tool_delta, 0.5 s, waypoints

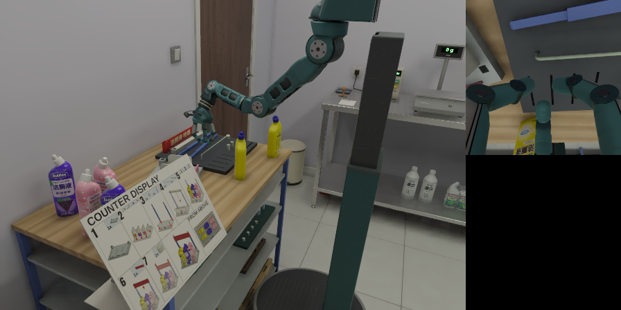R -115 602 1499, 8 99 -7, 86 -3 51, 24, tips 0 -20 153, 18 10 152, -18 10 153. Base. Camera 718, 1 41 91, 100 -2 0

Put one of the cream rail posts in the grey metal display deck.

R559656541503511491499t500501500i500500500m500500500 B500500500
